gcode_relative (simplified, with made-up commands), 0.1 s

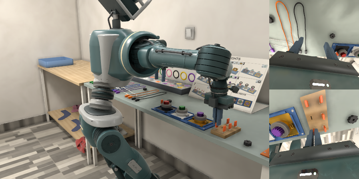R 330 -349 52, 1 0 -100, 17 -99 0, 5. L 381 198 130, -1 0 -100, 1 -100 0, 70. Base. Camera -372 -1037 456, 41 87 -26, 90 -43 -3

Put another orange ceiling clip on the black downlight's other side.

T1 G91 G1 X-0.5 Y0.9 Z12.4 A0.0 B0.0 C0.0 S0.0
